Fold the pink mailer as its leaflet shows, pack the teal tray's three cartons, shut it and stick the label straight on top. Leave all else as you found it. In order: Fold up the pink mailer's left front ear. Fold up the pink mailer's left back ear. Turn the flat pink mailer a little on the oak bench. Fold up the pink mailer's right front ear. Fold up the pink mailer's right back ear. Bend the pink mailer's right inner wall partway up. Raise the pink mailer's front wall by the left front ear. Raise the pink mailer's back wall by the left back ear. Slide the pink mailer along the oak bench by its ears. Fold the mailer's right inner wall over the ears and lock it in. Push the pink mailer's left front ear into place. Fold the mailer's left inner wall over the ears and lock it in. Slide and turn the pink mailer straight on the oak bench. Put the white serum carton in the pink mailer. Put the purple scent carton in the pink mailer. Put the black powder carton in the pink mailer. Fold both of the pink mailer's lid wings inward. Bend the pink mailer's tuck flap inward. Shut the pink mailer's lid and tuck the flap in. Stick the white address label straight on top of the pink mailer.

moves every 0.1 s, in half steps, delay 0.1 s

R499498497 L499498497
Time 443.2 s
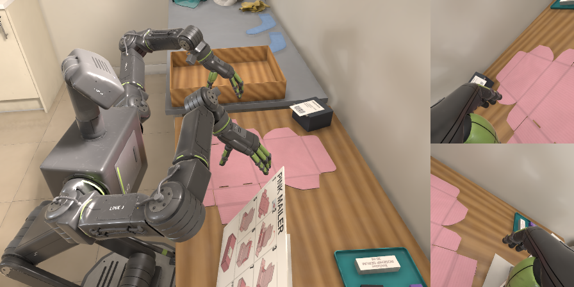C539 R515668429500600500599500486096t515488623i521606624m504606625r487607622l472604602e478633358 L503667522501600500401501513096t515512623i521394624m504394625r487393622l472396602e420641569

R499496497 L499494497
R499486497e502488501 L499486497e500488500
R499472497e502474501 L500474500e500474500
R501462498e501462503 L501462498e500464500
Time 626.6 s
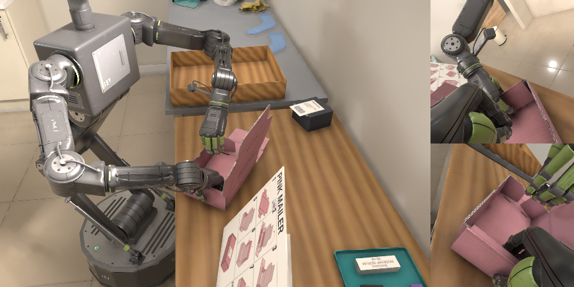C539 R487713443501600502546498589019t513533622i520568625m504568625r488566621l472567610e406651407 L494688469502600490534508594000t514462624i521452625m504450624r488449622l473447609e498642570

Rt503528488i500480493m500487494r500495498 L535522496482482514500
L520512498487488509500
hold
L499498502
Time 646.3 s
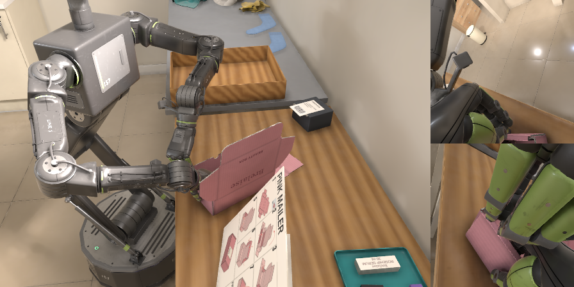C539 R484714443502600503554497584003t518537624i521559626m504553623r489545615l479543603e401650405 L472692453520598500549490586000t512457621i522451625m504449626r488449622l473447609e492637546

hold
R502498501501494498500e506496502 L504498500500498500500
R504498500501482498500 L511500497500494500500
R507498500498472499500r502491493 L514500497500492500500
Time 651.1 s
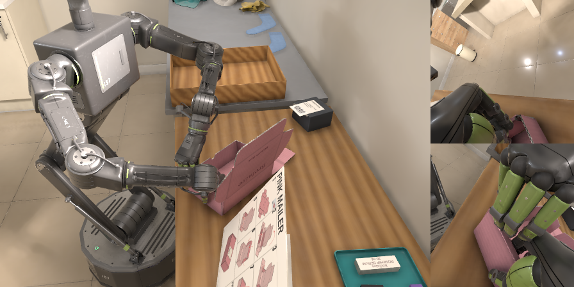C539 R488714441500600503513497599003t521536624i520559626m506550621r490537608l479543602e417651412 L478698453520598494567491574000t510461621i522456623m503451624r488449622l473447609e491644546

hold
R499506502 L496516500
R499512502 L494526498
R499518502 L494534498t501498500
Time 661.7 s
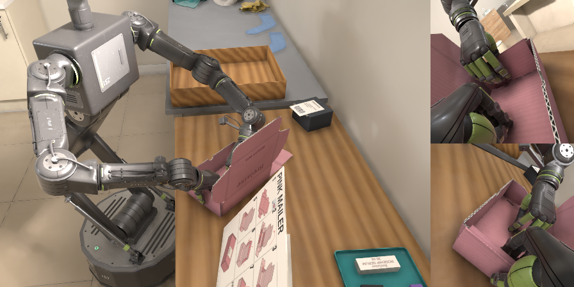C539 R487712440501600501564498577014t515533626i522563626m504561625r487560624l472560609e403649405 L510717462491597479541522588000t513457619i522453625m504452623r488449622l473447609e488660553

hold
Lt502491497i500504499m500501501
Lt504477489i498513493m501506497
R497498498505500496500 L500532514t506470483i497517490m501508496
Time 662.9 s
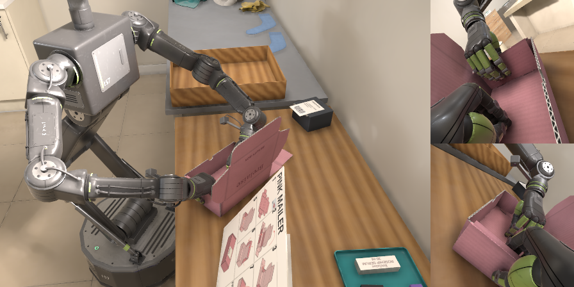C539 R486712439513598517562479576012t514537626i522565627m503563626r487562625l472561609e395653404 L510717462490597479541523588000t513452619i520450625m503450624r488449622l473447609e488661553

Ri499489498l502495499 Lt502499498i502506498m500504499
Rl502495498 Lt501507502i502502500m500501501
Rl502494498 Lt500510503i499498501m500500502
R499498502500500500500t501514497i500489498 L500498500500500500500
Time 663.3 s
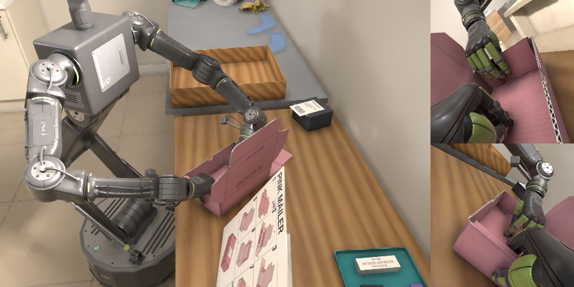C539 R485712439513598517562479575012t514537626i522565627m503563626r487562625l472560609e394653404 L510717462491597479541523588000t513455619i523452625m503450624r488449622l473447609e488661553

hold
R498498499 Lm500501500
Rm501490496l499504501 Lt501501501i499500500
Rt500515497l499506502 L497502505
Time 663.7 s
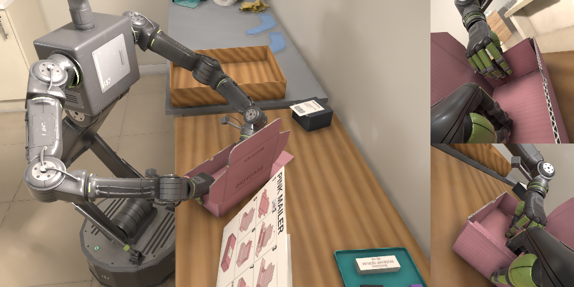C539 R485711439512598517562479576012t515535627i522564628m503561625r487560624l473557608e395653404 L511716462490597478541524588000t513461621i522451625m503450626r488449622l473447609e488661553

Ri499490498m501489495l498507502 L497506508t502492498i499505498m501503498
R498498496500502496500l500501500 L496524514503500499500t504478491i498513494m501507496
R497496493500504496500l500497499 L495538518506500499500t506468482i498520489m501510494
R497496493l501496499 L496538521t506470483
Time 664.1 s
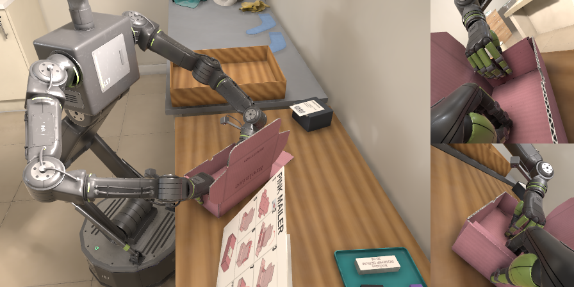C539 R485711438513598517562478575012t515535627i522563628m504561626r487560624l472563610e394653404 L511717462491597478541524588000t513457620i522452625m504450624r488449622l473447609e488661554

Lt507473485i498519489
hold
hold
Rt498499500i499501500m500490498r501495497 L499538516508500498500
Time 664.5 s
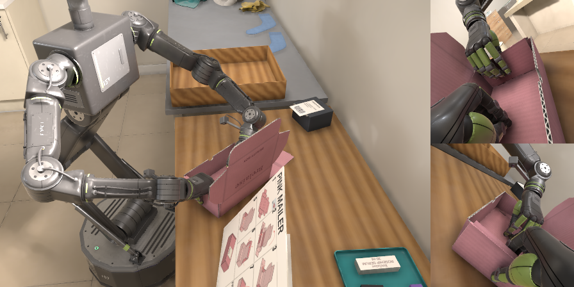C539 R485711438514597517563478575012t515536627i522564628m504562626r487560624l472560609e394653404 L510717463491597478541524588000t512451619i520451625m502450624r488449622l473447609e488661554

Rt498495499i499490497m501484492r501494496l500499500 Li498521489
hold
Rt498498498r500495498 Lt506482490i499517492m503508497
Rt499501498i499493498m500487493r500496498 Lt504490495i499512495m503506498
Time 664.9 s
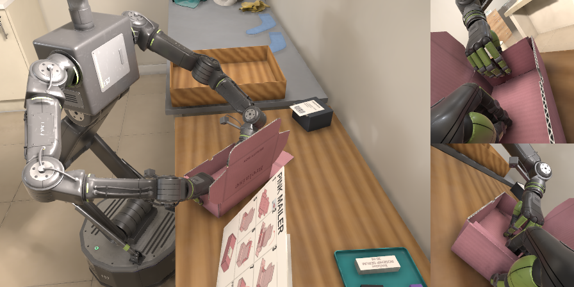C539 R485711439514597517562477575014t514531626i522562627m504559625r488558622l473559609e394654404 L510717462491597478541524588000t513451619i521450625m502451624r488449622l473447609e488661554

Rt499502497i499493498 Lt503498498i500508497m502504499
Lt501506501i500504499m500502500
Lt500511502i499500500m500501501
Lt500509502i499499500m500500501
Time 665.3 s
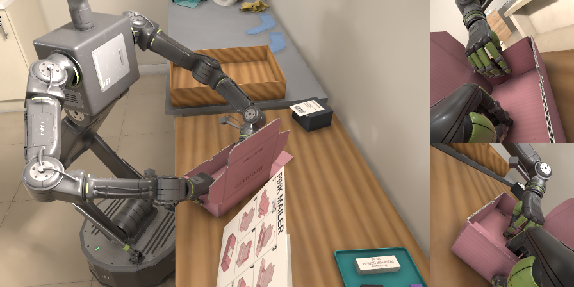C539 R485711439514597518562477575013t513531624i522561627m503559625r487558621l473559609e394654404 L510717463491597478541523588000t513455620i523451625m503450624r488449622l473447609e488661554

Li500499500m500501501
Lt502492497i499506497m500505499
Lt504478490i498514493m501509497
Rt501506500i499496498m501491496r500498500 Lt506471484i497518490m501511496
Rt504521496i499489496m502485492r501497501 Lt507473485
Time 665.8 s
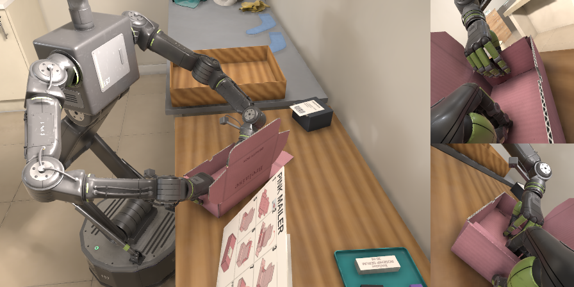C539 R485711439515597518562477575013t513531624i522561627m503559625r487558621l473559609e394654404 L510717463491597479541523588000t512455619i521453624m503450623r488449622l473447609e488661554

Rm502485491r501495500 Lt508474485
Rt503518495i500488496r501493499
Rt502515496m500484491r501493498 Lt508475486i499519490
Rr501493496
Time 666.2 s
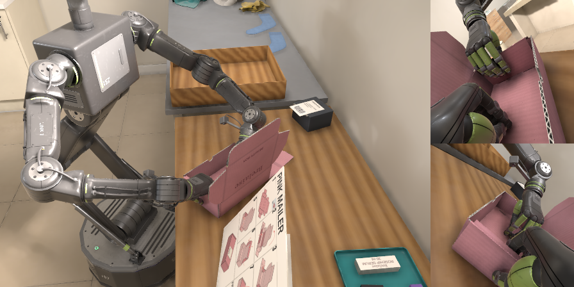C539 R485712438514597517563478575006t514537624i522560626m505558625r488557623l473559609e393654404 L510717463491597479541523588000t512453619i520453624m502451623r488449622l473447609e488661554

Rt501514495r500496497 Lt508475486
Lt506482490i499515493m503507497
Lt505489494i500510495m502505498
Lt503497498i501506498m502503500
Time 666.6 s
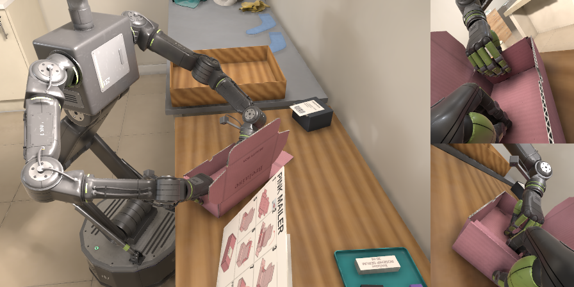C539 R485712438514598517563478575006t514537624i522559626m505557624r487556622l473559609e393654404 L511717463491597479541523588000t512452619i521452625m503450624r488449622l473447609e488661554

Lt502505501i500501500m500502501
Lt501510502i499496501m500500501
Lt501508502i500496501
R501494498498502499500 Lt501506502m500500502
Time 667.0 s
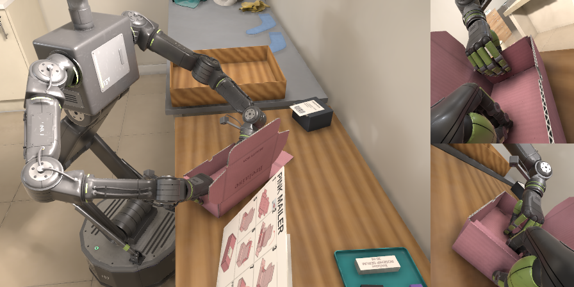C539 R485712438514598517563478575006t514537624i522559626m505557624r487556622l473559609e393654404 L511717463491597479541523588000t512457620i522453624m503450624r488449622l473447609e488661554

R503496499490502508500 Lt503492497i500504498m501504500
R503500502480502516500 Lt505478490i499512494m501508498
R504502505476502520500 Lt506471484i498516491m501510496
R505506503477502518500r500502500 Lt508473485i500515491
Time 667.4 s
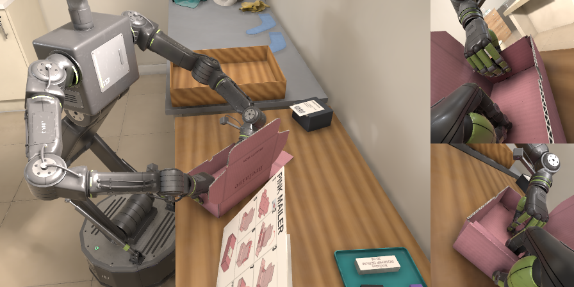C539 R485712438507599508564490576005t514537624i522558626m505556624r487555621l473559609e396651404 L510717463492597479541523588000t510455619i518456623m503450623r488449622l473447609e488661554

R503506502485502512500r501503501
Rm500488493r501504502 L498536515i501516491
Rt501516495i499493498r500501501 L496518514504500500500t509474486m503511496
Rr499499500 L495500511t509475486
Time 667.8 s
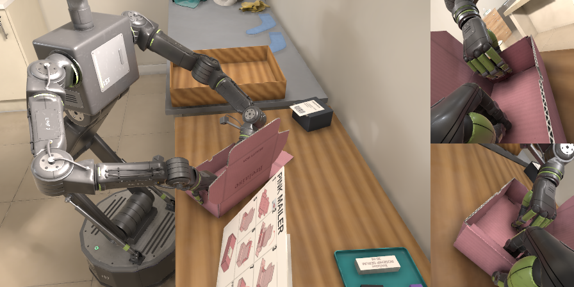C539 R485712438500600499566501576005t514536625i522557625m506555623r488558622l473559609e401648404 L511717463492597479541523588000t511452619i520455623m501449624r488449622l473447609e488661554

L496492507
L497492505t507482489i500511494m503510495
Lt505489494i501506497m503507497
Lt504496498i502502500m503505498
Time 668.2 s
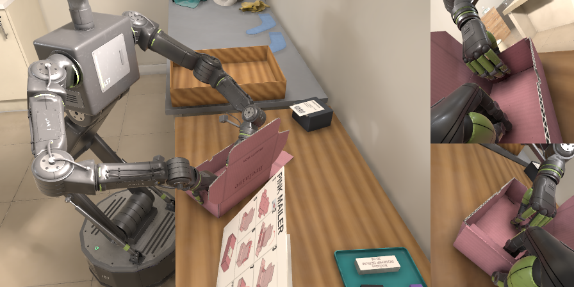C539 R485712438499600499565501576005t515536625i522556626m506555623r487557622l473559609e401648404 L510716464491598480541521589000t511452619i520456623m501449625r488449622l473447609e489661556

R499498502 L499498502t502504501i502497502m502503499
Lt500509503i499494503m501501500
Lt500508502
hold
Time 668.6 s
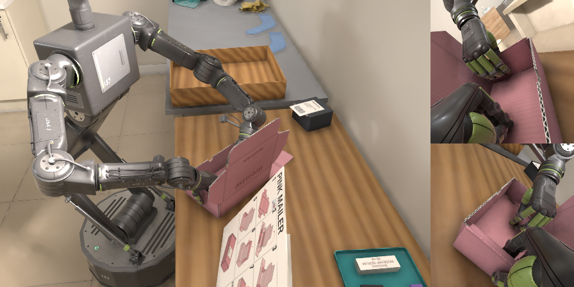C539 R485712438499600499566501576005t515535625i522556626m506555623r487557622l473559609e401648404 L510716464491598481541521589000t512455620i522454624m504449626r488449622l473447609e489661556

Li501497501
L496494502i501496501
R497502501 L488474500501504498500t501506501
R497504501 L479452499502506494500i501496501
R497504501 L473440497503508492500
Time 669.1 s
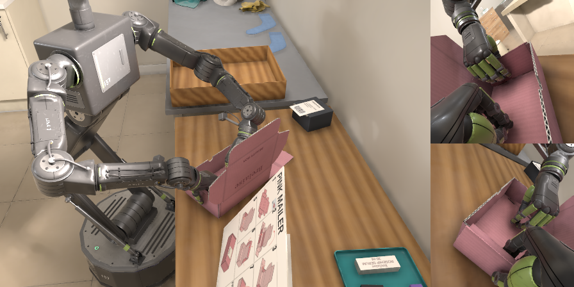C539 R485712438499600499566501576005t515536625i522556626m506555623r487557622l473559609e401648404 L509712463492598481543520588000t512458620i522454624m504450626r488449622l473447609e489660557

L472436496504510493500t501503501
L462434497508512491500
L448432496510514488500t502489496i501502499m500504497e517452499
L433442486511516483500t504475488i498511494m501508495
